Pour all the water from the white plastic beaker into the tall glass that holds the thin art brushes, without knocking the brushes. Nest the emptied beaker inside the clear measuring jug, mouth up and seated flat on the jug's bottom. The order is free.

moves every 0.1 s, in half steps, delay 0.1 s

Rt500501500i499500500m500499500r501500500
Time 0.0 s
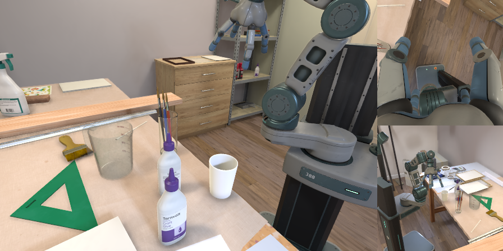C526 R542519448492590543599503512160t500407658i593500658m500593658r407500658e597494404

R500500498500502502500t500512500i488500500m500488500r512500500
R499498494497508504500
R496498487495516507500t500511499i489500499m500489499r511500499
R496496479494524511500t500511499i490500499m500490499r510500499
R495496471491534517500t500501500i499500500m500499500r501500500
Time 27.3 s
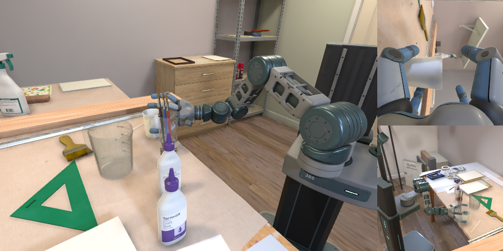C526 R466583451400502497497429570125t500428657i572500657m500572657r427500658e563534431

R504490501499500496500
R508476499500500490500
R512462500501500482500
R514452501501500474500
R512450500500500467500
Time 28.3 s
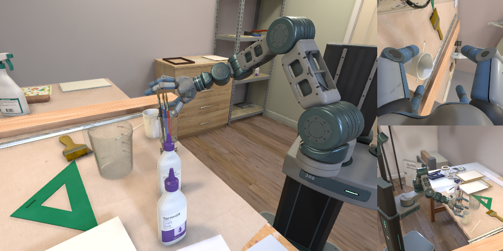C526 R468569452413549499465439571125t500428657i572500657m500572657r427500658e568505412

R482496501499504463500
R482496501499504463500
R480496500501504464500
R480498500501502464500t500512500i487500500m500487500r511500500
R480498500499502463500
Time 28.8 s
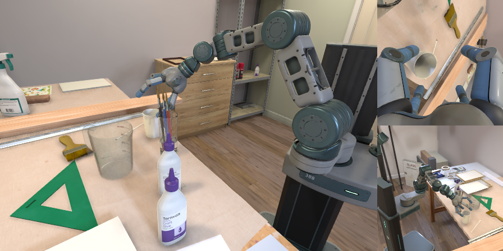C526 R464569452431573501451453573120t500430658i570500657m500570657r429500658e561503409

R481498503499504463500t500512500i487500500m500488500r511500500
R481498503499504463500t500512500i488500500m500488500r511500500
R480500500499504463500t500512500i488500500m500488500r512500500
R480504500499504463500t500512500i488500500m500488500r512500500
R480508500500504465500t500512500i488500500m500488500r512500500
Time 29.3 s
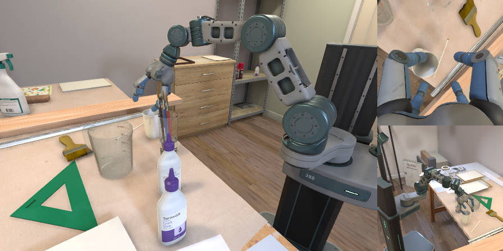C526 R459569453462593501440475576077t500453658i548500657m500549657r449500658e547507415

R480510500500502465500t500512500i488500500m500488500r512500500
R482512499498502467500t500512500i488500500m500488500r513500500
R484514501499502471500t500512500i488500500m500488500r513500500
R488510500500502478500t500512500i488500500m500488500r513500500
R492506499499502484500t500505500i489500500m500488500r513500500
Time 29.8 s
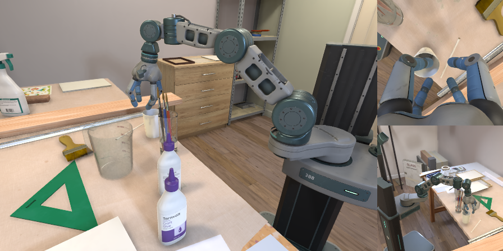C526 R456572453486599501437490577044t500470658i532500657m500533658r466500658e531516425

R496504501t500506500i495500500m500495500r506500500
Rt500503500i496500500m500496500r506500500
R501500496t500505498i496500498m500496498r505500497
Rt500501500i499500500m500499500r502500500
Ri499500500m500499500r501500500
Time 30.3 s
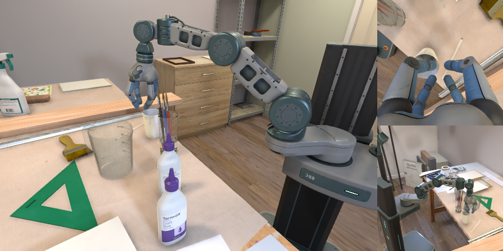C526 R456573453489599501438492578030t500476657i525500657m500525657r476500657e529517427

hold
R500504500
R500512500
R500520500500500498500
R500526498
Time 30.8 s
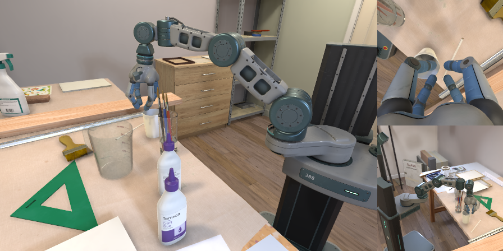C526 R456575453490599501438493578030t500475658i525500657m500525657r475500657e528519426

R500528498
R500528498e497526485
R500522500e498522489
R500514500e497514495
R500506500
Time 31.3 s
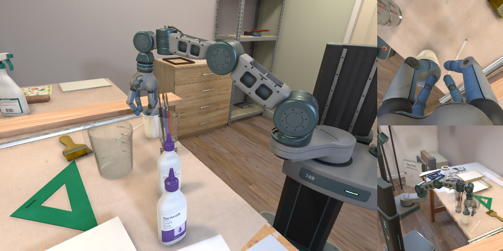C526 R456581453490600501437493578030t500476658i525500657m500525657r476500657e527523423

hold
hold
Rt500505500i496500500m500496500r505500500
hold
Rt500506500i496500500m500496500r505500500
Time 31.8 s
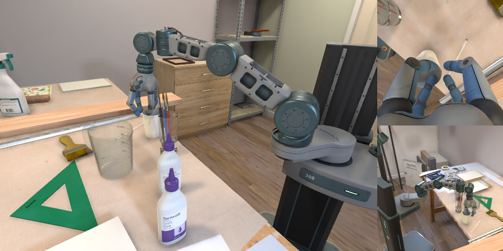C526 R456581453490600501437493578023t500480658i522500657m500522657r479500658e527524423

Rt500506500i496500500m500496500r505500500
Rt500506500i496500500m500496500r505500500
Rt500506500i496500500m500496500r505500500
Rt500506500i496500500m500495500r505500500
Rt500506500i495500500m500495500r505500500
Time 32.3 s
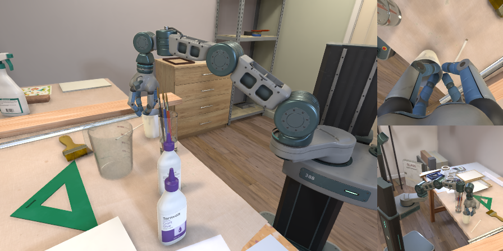C526 R456581453490599501437493578011t500488658i517500658m500517658r485500658e527524423

Rt500506500i501500500m500501500r506500500
Rt500506499m500501499r507500499
Ri501500499r508500499
Rt500505497i495500498m500494498r506500497
Rt500509495i489500495m500488495r511500493
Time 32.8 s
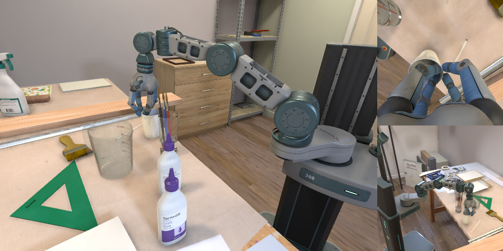C526 R456581453490600501437493578007t500491659i517500657m500517658r488500659e527524423

Rt500512493i483500493m500483493r516500490
Ri486500494m500486493r515500491
Rt500509495i489500495m500489495r512500493
hold
hold
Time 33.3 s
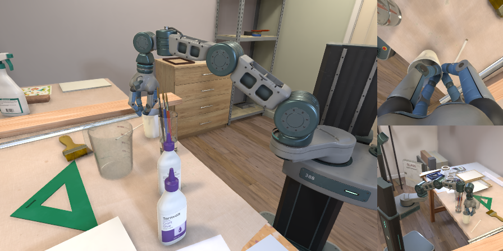C526 R456581453490600501437493578005t500492658i516500657m500515657r488500658e527524423

R500492500
R500484500
R500468498500500502500
R498454489500498502500
R496438477499498504500t500510495i489500495r513500493
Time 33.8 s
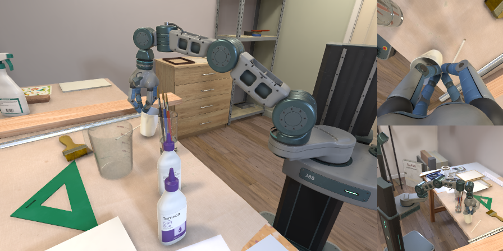C526 R455575452489599501437492578004t500492658i515500657m500515657r488500658e528519425

R494432466499496506500
R494442464t500511494i487500494m500487494r515500492
R496458467499498504500i486500493m500486493r516500491
R497470471499498504500t500512493i485500492m500485492r517500490
R496470469499496504500m500486492e514486513
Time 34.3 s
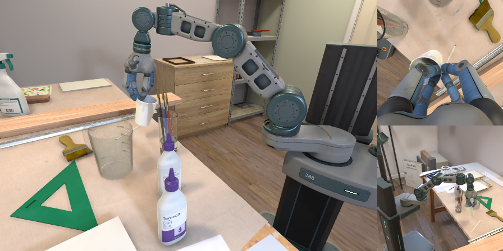C526 R453561442485599501436489576003t500492658i515500657m500514657r488500658e531511428

R497470471499496504500e516490525
R498474477499498506500e515490517
R498478477501498504500e512494502
R492478478502498502500e497520506
R496478479500496502500e489542514
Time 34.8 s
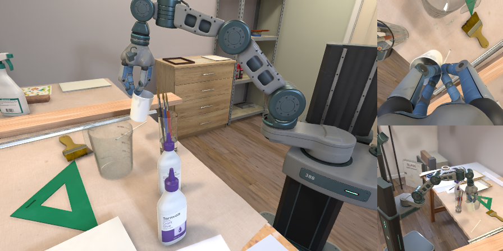C526 R452554437481598502435486575003t500492658i515500657m500514657r488500658e533510431

R500480478497496504500e491532506
R501480472e495512493
R497478473500498502500
R493472470499498504500
R491448452501496508500
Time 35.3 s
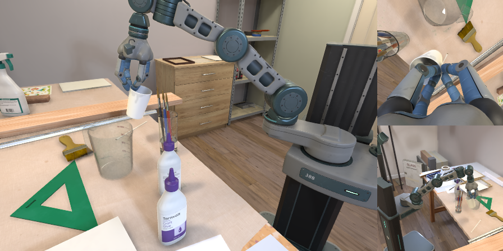C526 R451547430478598500433485573003t500492658i515500657m500514657r488500658e531514430

R488428433500494510500
R485432426500492510500m500487493
R485448428500494510500e474504418
R487462424502494513500e488494421
R486474410502492513500e515478430
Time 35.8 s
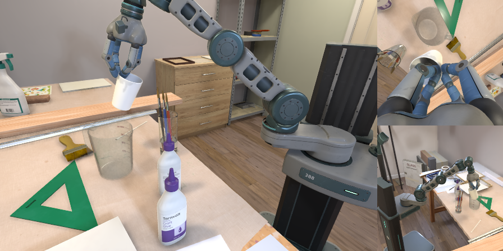C526 R447533413469595498431479569003t500492658i515500657m500514657r488500658e525515412

R482490409502492513500e539458444
R484504420500494512500e549452454
R489510437500494510500e539466466
R492508456501496508500e524482478
R494504479e512492488
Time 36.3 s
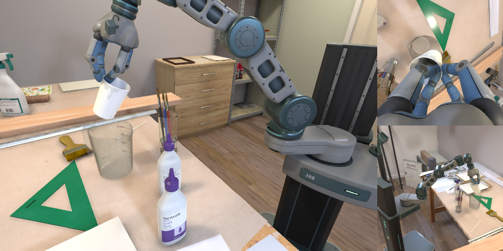C526 R443533393461592497429472565003t500492658i515500657m500514657r488500658e533506401

R498500491m500488494r516500491e505496497
R500500498500498502500t500509496i490500495m500491496r512500494e502498500
R500500500e502500502
Rt500509495i489500494r513500493e502500502
Rt500511494i487500493m500489494r515500492
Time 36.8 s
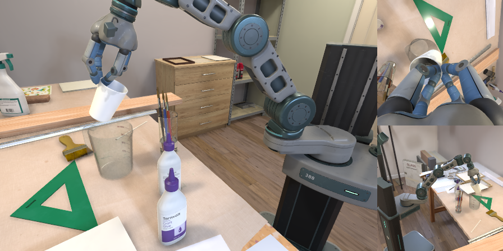C526 R443534393459591496429471564004t500492658i515500657m500515657r488500658e534506400

Rt500512493i486500492m500487493r516500490
R500502500500500498500i485500492m500486493r517500490
R500512500501500496500
R498526500501500494500
R498546502502500490500
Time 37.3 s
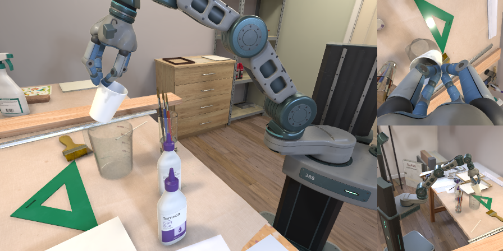C526 R443536392462592497428473564003t500492658i515500657m500514657r489500658e533507400

R494562501500500488500
R490570498501500486500
R487570502501500484500
R485566495501500486500t500510495i488500494m500490495r514500493
R483564495502500488500t500509495i490500495m500491496r512500494
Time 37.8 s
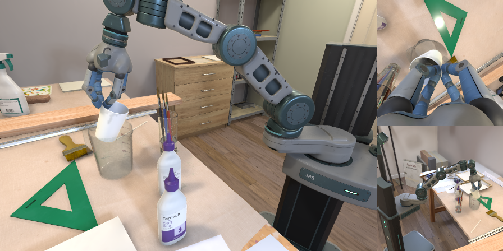C526 R440554392474596497426481564003t500492658i515500657m500514657r488500658e526514401

R487556502502500490500t500510495i488500494m500490495r514500493
R492550499501500492500t500511494i487500493m500488494r515500491
R496546499501500494500t500512493i485500492m500486493r517500490
R500540502501500494500
R502534498
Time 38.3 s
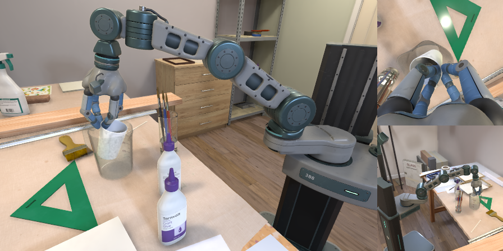C526 R439568392481598499424486564003t500492658i515500657m500514657r489500658e521521399

R502528500498500498500
R504524501498500498500
R504522501501500496500
R505522497501500496500t500510495i488499494m501490495r514500493e499500494
R502520500t500509495i489499494m501491495r513500493
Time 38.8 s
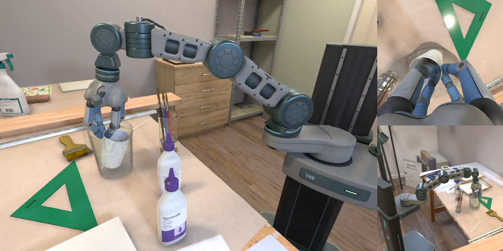C526 R440575392484599499424489564003t500492658i515500657m500514657r488500658e521520401

R502514502t500510494i488499493m501489494r514500492
R502508500t500511494i486499493m501487494r516500491
Rt500512493i485499492m501487493r517500490
R500500500500500498500i485499492
Ri485499492m501487493
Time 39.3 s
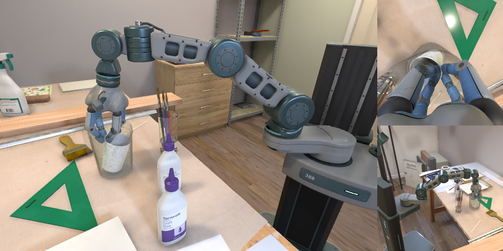C526 R440577392484599499424489564003t500492658i515500657m500514657r489500658e521520401

Ri485499492m501487493
Rt500511494i487499493m501488494r515500491
Rt500505497i494500497m500495497r507500496
Rt500499500i501500500m500501500r499500500
Rt500497500i503500500m500503500r497500500
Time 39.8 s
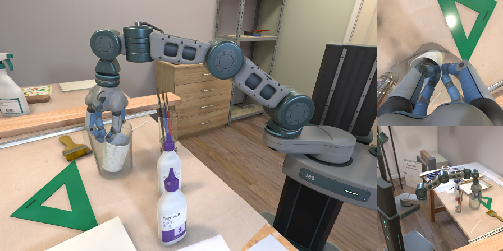C526 R440577392485599499424489564005t500491658i516500657m500515657r488500658e521520401

Rt500496500i504500500m500504500r496500500
Rt500496500r496500500
Ri503500500m500503500
Rr497500500
Rm500502500r499500500
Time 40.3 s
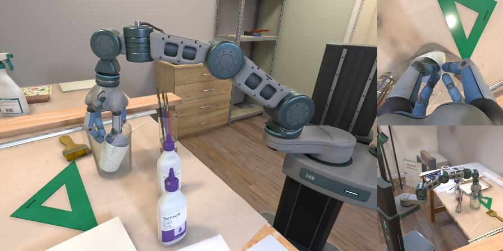C526 R440577392485599499424489564013t500486658i520500657m500519657r483500658e521520401

R500498500
R500496500
R500492500i498500500
R502490500500500502500t500497499i496500500m500498500
R502484500i495500500m500495500
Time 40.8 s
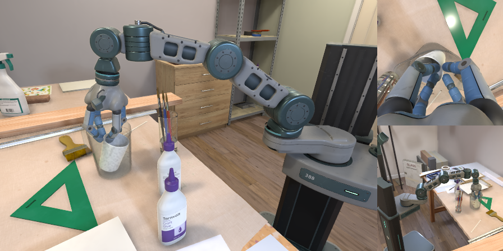C526 R440575392484599499424489564015t500485658i518500657m500519657r483500658e521520401

R502478500500500502500i497500501r501500500
R504470499499500504500
R508456499499500506500t500498500i502500500m500502500r499500499
R518438503500500512500
R526426503499500516500t500498500i503500500r497500500
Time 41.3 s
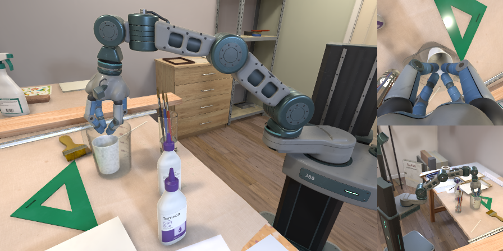C526 R442563392477597498425484564017t500482657i517500657m500518657r483500657e526514402

R542416504498500520500t500487500i514500500m500514500r486500500
R560416507498500524500t500492500i508500500m500507500r493500500
R572422507497500526500t500488500i512500500m500512500r488500500
R576428506498500524500t500490500i510500500m500510500r490500500
R562446507499500518500t500488500i513500500m500513500r486500500
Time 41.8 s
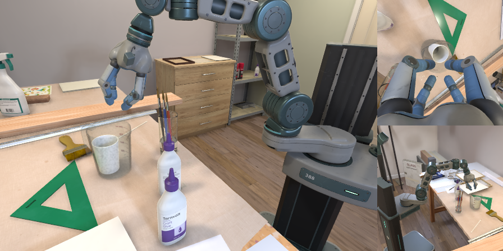C526 R458543394456590496430469565048t500466657i532500657m500533657r468500658e554494407

R544464504498500510500t500480500i522500500m500522500r478500500
R522482502499500504500t500481500i520500500m500520500r480500500
R508494499t500487500
hold
R500500500
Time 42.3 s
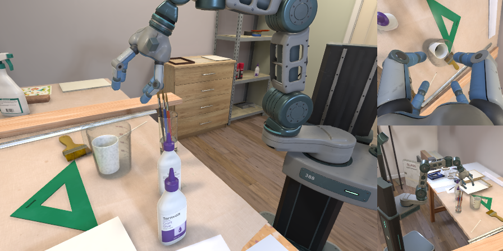C526 R462539394453588496431467565088t500446658i553500657m500553657r447500658e563492408

hold
hold
hold
hold
hold
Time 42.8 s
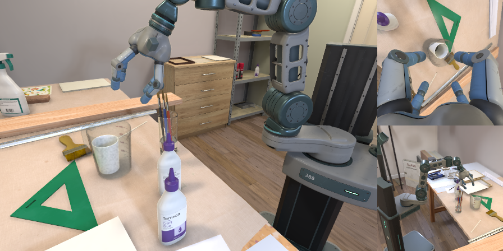C526 R462539394454588496431467565089t500446658i554500657m500554657r446500658e563492408

hold
hold
hold
hold
hold
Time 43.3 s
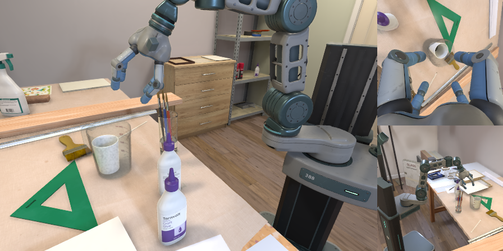C526 R462539394454588496431467565089t500446658i554500657m500554657r446500658e563492408

hold
hold
hold
hold
hold
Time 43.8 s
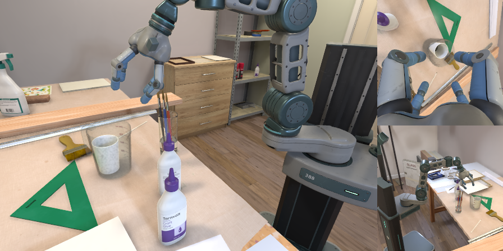C526 R462539394454588496431467565089t500446658i554500657m500554657r446500658e563492408

done
